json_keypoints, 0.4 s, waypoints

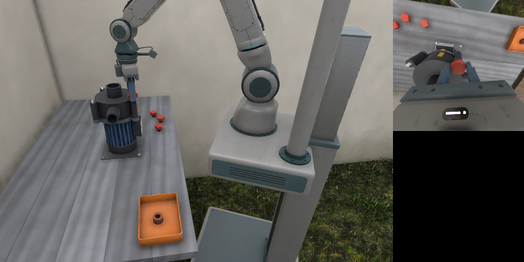R 498 60 1022, 0 0 -100, -61 79 0, 36. Base. Camera 32 814 1401, 24 -82 -52, -96 -29 2
{"arm": {"points": [498.3, 59.4, 1142.4, 515.4, 37.6, 1022.3, 480.9, 82.1, 1022.5]}, "base": [0.0, 0.0, 0.000]}

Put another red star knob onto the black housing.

{"arm": {"points": [497.5, 59.5, 1140.4, 520.4, 29.8, 1020.5, 474.4, 88.1, 1020.3]}}
